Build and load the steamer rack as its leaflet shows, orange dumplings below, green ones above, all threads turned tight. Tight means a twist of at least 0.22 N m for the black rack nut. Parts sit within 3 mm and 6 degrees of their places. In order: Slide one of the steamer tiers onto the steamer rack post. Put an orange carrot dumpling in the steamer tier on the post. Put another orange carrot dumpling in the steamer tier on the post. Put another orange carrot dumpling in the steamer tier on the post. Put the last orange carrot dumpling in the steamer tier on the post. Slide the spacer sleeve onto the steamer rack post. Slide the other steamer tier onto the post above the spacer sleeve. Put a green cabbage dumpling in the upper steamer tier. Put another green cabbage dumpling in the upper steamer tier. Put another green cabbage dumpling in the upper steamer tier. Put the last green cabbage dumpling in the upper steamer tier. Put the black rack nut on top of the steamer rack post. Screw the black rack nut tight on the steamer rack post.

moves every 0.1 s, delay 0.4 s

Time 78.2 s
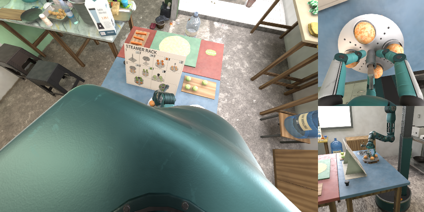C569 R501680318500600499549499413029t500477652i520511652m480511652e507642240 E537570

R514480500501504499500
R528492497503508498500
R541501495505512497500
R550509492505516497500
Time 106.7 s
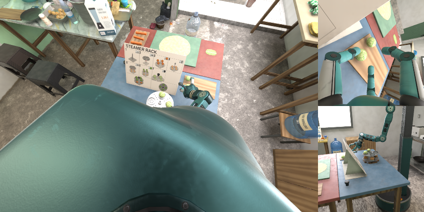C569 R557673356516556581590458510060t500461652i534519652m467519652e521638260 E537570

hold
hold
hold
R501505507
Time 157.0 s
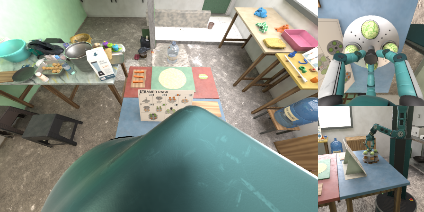C562 R541689298500600501447500415030t500476652i520512652m479512652e486644237 E448562

R501500501500446500500i500500499
R501500500500446500500
R501500500500450501500
R500500501500456501500t500501501i499500501m501500501
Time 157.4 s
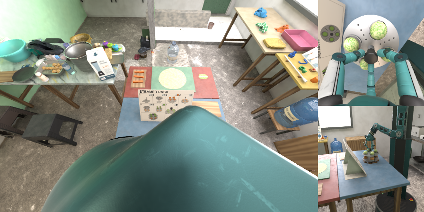C562 R541689298500600500492500400035t500474652i522513652m478513652e489644239 E448562

R500500501500473501500t500501500i499499500m501499500
R500500500500491500500t500509497i489493495m512493495
R501500499500514500500t500517492i478487488m523487487
R500499499500532500500t500517492i477487487m524486486
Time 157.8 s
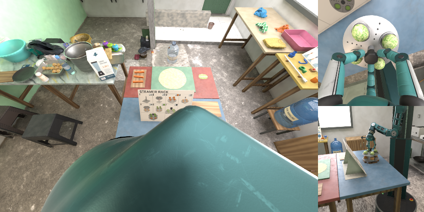C562 R541689298500600500555500417035t500474652i522513652m478513652e498644245 E448562

R500499500499545500500t500509496i486492493m515491492
R500499500500551500500
R499499499500554500500t500511495i484491492m517490491
R499499499500554499500t500513494i482490490m520489489
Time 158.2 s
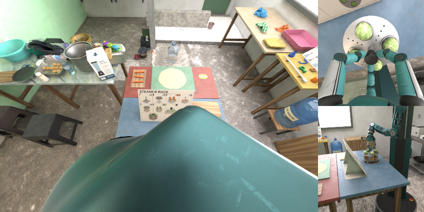C562 R541689298500600500563500423029t500478651i520511651m479512652e500643247 E448562

R499499500500551499500t500514493i481489489m521488488
R499499500501544499500
R499499500501528499500i480489489
hold
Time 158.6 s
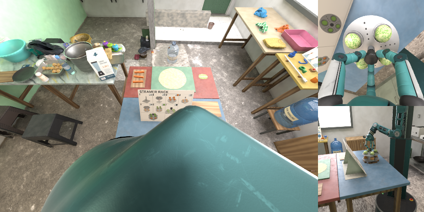C562 R541689298499600500506500400029t500478651i520512651m480512652e491644241 E448562

hold
hold
Rt500508497i488493495m512493495
R499499500500497500500t500501500i499499500m501499500
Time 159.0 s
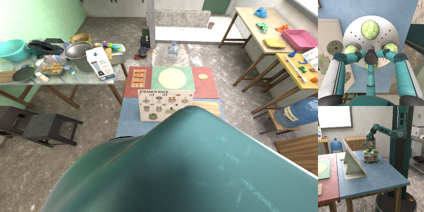C562 R541689298500600500447500415029t500478651i520511651m480512651e487644237 E448562

R499499500500483500500t500499500i501500500m499500500
R499500500500467500500t500499500i501501500m499501500
R500500500500455500500i500500499
R500500500500449501500t500500499
R501500500500446501500
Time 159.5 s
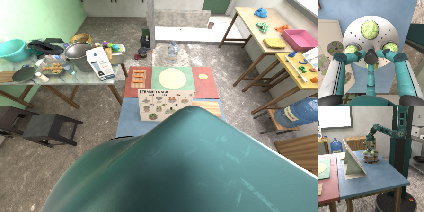C562 R541689298500600500448500415030t500477651i521512652m479512652e486644236 E448562

R501500500500446500500
R501500500500450500500
R500500500500458500500t500499501i500500501m502499500
R500499500500475501500t500501502i498499502
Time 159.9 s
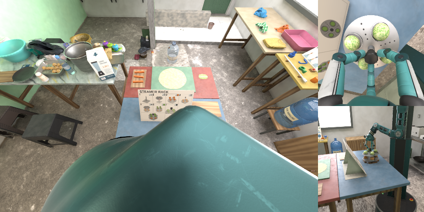C562 R541689298500600500504500400034t500475651i522513651m478513652e491644240 E448562

R500500500500494501500i498499501m499500500
R500500500500516500500t500499501i499500500m501500500
R500500500499533500500t500507497i489494495m512493495
R500500500499545500500t500514493i482489490m520488490
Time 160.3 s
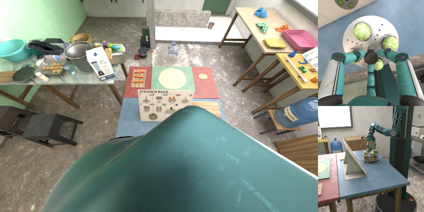C562 R541689298501600500568500427034t500475651i522513651m478513652e500643247 E448562

R499500500500551500500t500514493i482489490m520488489
R499499500501554499500
R499499500500554499500m519489490
R499499500500550499500
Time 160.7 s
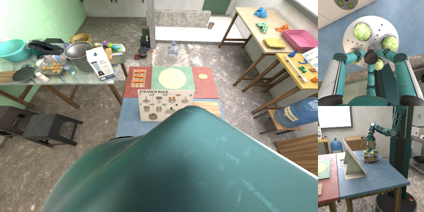C562 R541689298500600500562500422033t500475653i521512652m478513652e498643246 E448562

R500499500501542499500t500509496i487492493m514492493
R500499501501525499500t500503499i495497498m505497498
R500499501500507499500t500499500i501500500m499500500
R500499500500485500500t500499500
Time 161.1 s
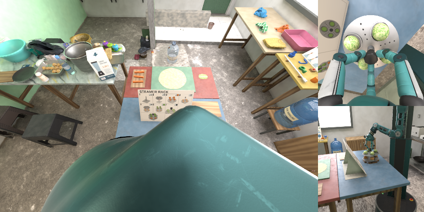C562 R541689298499600499484499401029t500477651i520511651m480512652e489644239 E448562

R500500500500467500500t500498500i501501500m499501500
R500500500500454500500
R500500500500448500500
R500500500500446500500
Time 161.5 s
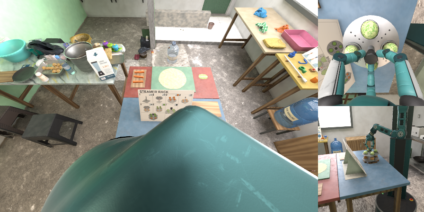C562 R541689298500600500447500415031t500476651i520512652m479512652e487644237 E448562

R501500501500447500500t500501500
R501500501500450501500
R500500500500458501500t500501501i498499500m501499500
R500500500500475501500t500500501i498499499m502499499
